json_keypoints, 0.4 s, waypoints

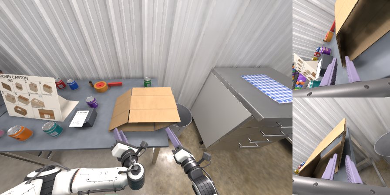R 406 -135 823, 93 29 -21, 2 -61 -79, 26. L 400 160 828, 80 48 -36, 2 -61 -79, 26. Base. Head 0 46. Camera 151 0 1366, 70 0 -72, 0 -100 0
{"right": {"points": [294.1, -170.1, 847.3, 405.8, -120.8, 840.9, 406.6, -149.1, 804.3]}, "left": {"points": [304.3, 102.5, 870.8, 400.5, 146.2, 809.4, 399.7, 174.7, 846.0]}, "base": [0.0, 0.0, 0.000], "head": [-0.001, 0.798]}

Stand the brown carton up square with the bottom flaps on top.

{"right": {"points": [426.6, -163.1, 845.5, 539.8, -117.2, 840.8, 540.3, -145.6, 804.2]}, "left": {"points": [419.7, 134.1, 848.4, 533.4, 151.5, 807.3, 532.8, 180.1, 843.8]}}
